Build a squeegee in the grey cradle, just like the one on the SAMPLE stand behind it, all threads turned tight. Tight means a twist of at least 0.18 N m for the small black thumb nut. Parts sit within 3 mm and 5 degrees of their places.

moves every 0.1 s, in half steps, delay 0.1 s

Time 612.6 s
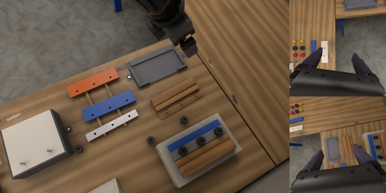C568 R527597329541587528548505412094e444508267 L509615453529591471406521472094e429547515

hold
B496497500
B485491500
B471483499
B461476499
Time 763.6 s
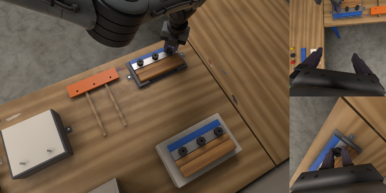C568 R534664366501600501590500456025e489566315 L494615427529591471406521472094e414547490

R500500500500604500500
R498500499500604500500
R498500499502602501500
R498500499502602501500
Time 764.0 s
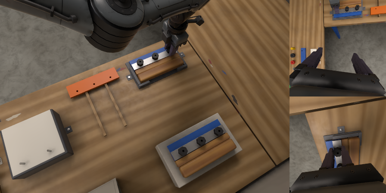C568 R533664366501600501532500405025e487570314 L494615427529591471406521472094e414547490

R500500500500602500500
R499500502502602501500
R499500502502604501500
R499500502502604501500
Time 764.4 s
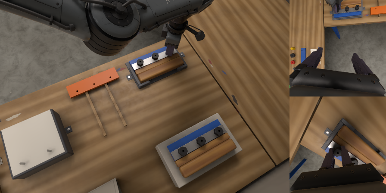C568 R533664366501600500447500415024e486574315 L494615427529591471406521472094e414547490

R500500500502602501500
R500500500502602501500
R499500502502602501500
R499500502502602501500
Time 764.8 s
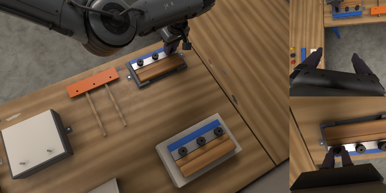C568 R533664366500600500405500467024e484577316 L494615427529591471406521472094e414547490

R500500500503604499500
R500500500503604499500
R502502501502602501500
R502502501502602501500
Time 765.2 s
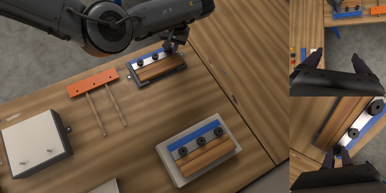C568 R533664366500600500410500544024e482580317 L494615427529591471406521472094e414547490

R500502500500602500500
R500502500500602500500
R500502500502604501500
R500502500500604500500
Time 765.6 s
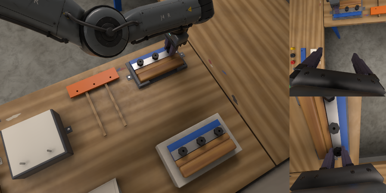C568 R533664366500600500477500597024e480583318 L494615427529591471406521472094e414547490

R500502500500602500500
R500502500500598500511
R500502500501580498500
R500502500501558498500
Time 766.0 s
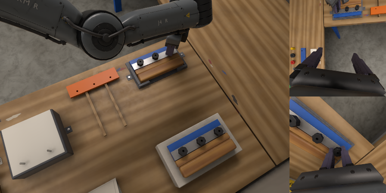C568 R534664366501600500542500591035e478586319 L494615427529591471406521472094e414547490

R499500502502532501500
hold
hold
hold
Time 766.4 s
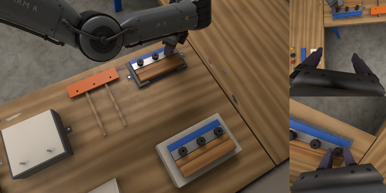C568 R533664366500600501550499587035e477587319 L494615427529591471406521472094e414547490

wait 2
R501500498498474499500
R500500500498446499500
R500500500500422500500
R500500500500404500500
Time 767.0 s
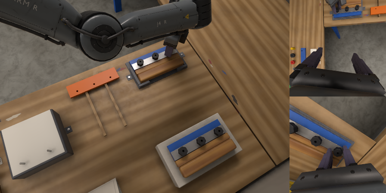C568 R533664366500600500524500597035e478585319 L494615427529591471406521472094e414547490

R500500500500398500500
R500500500500398500500
R500500500500398500500
R500500500500398500500
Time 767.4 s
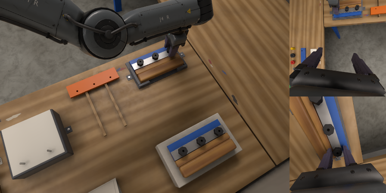C568 R533665366500600500450500586035e481582317 L494615427529591471406521472094e414547490

R500500500500398500500
R500500500500398500500
R500498500500398500500
R500500500500396500500
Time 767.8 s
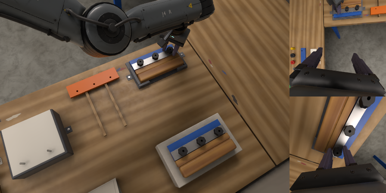C568 R533664366500600501403500526035e483579316 L494615427529591471406521472094e414547490

R500500500500396500500
R500500500500398500500
R500498500501398498500
R500500500501398498500
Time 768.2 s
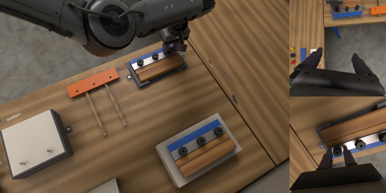C568 R533664366500600501419501441035e485576315 L494615427529591471406521472094e414547490

R500500500498398499500
R502500501498396499500
R500500500500398500500
R498500499500398500500
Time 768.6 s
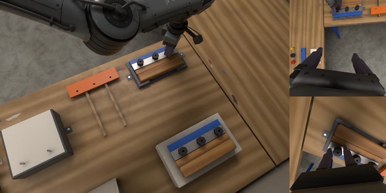C568 R534664366500600500475500403035e486572315 L494615427529591471406521472094e414547490

R500500500500398500500
R500500500500398500500
R502498501500398500500
R500500500500398500500
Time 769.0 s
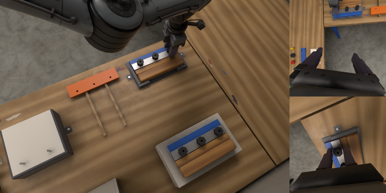C568 R533664366500600500558500419035e488569315 L494615427529591471406521472094e414547490

R500500500500396500500
R500500500500396500500
R500498500500398500500
R500500500501402498465
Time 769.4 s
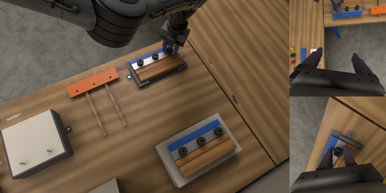C568 R533664366500600500597500475035e490565316 L494615427529591471406521472094e414547490

R500500500500420500500
R500500500500442500500
R500500500500470500500
R501500498500490500500
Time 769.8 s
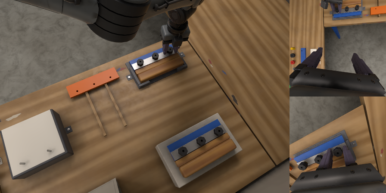C568 R533664366500600500596499528027e491562316 L494615427529591471406521472094e414547490

hold
hold
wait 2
R500500500500528500500
R500500500500558500500
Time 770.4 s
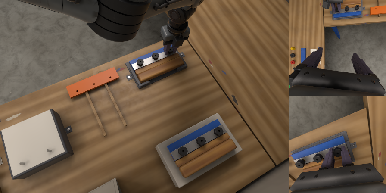C568 R534664366500600501598499522025e491563316 L494615427529591471406521472094e414547490

R500500500500582500500
R500500500500600500500
R500500500500606500500
R498500499502608501500
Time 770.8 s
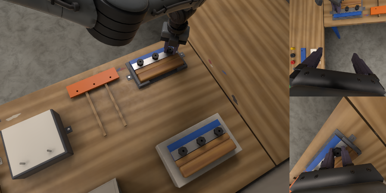C568 R534664366501600500592500462025e489566315 L494615427529591471406521472094e414547490

R498500499502608501500
R500500500502608501500
R499500502500608500500
R499500502502608501500
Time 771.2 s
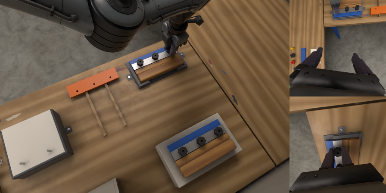C568 R534664366501600500525500403025e487570315 L494615427529591471406521472094e414547490

R500500500502608501500
R500500500502608501500
R500500500502608501500
R500500500500608500500
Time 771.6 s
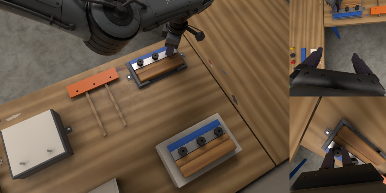C568 R534665366500600500455501411025e485574315 L494615427529591471406521472094e414547490

R500500500500608500500
R499500502502608501500
R499500502502608501500
R500500500500608500500
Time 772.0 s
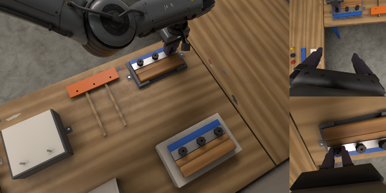C568 R533665366500600500404501473025e483578315 L494615427529591471406521472094e414547490

R500500500500608500500
R502500501502608501500
R502500501502606501500
R500500500502608501500
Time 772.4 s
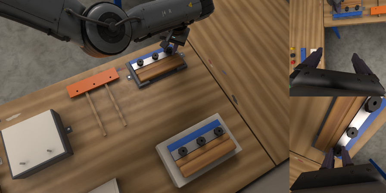C568 R533665366500600500415500552025e481581317 L494615427529591471406521472094e414547490

R499500502500608500500
R499500502500608500500
R500500500502608501500
R500500500502602501510
